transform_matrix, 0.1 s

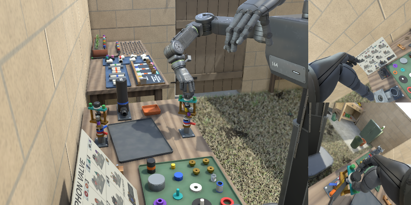R 443 -211 1051, 0 -1 -100, -17 98 -1, 29, tips 12 18 104, 20 60 105, 6 60 105, -8 33 55, -18 33 48. L 542 339 1390, 0 0 -100, -100 0 0, 81, tips 13 10 103, 18 -89 104, 3 -90 105, -11 -90 102, -24 -88 86. Base. Camera 904 849 1522, -26 -88 -40, -96 29 -3
right matrix: -0.985 -0.174 -0.002 0.443 -0.174 0.985 -0.013 -0.211 0.005 -0.012 -1.000 1.051; gripper: 0.029; thumb: 0.012 0.018 0.104; index: 0.020 0.060 0.105; middle: 0.006 0.060 0.105; ring: -0.008 0.033 0.055; little: -0.018 0.033 0.048
left matrix: 0.000 -1.000 -0.002 0.542 -1.000 0.000 0.001 0.339 -0.001 0.002 -1.000 1.390; gripper: 0.081; thumb: 0.013 0.010 0.103; index: 0.018 -0.089 0.104; middle: 0.003 -0.090 0.105; ring: -0.011 -0.090 0.102; little: -0.024 -0.088 0.086
base: 0.000 0.000 0.000

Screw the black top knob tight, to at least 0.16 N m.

right matrix: -0.668 -0.744 -0.007 0.442 -0.744 0.668 0.004 -0.208 0.001 0.008 -1.000 1.052; index: 0.019 0.059 0.105; middle: 0.005 0.059 0.105; little: -0.018 0.033 0.049
left matrix: 0.000 -1.000 -0.002 0.542 -1.000 0.000 0.001 0.339 -0.001 0.002 -1.000 1.389
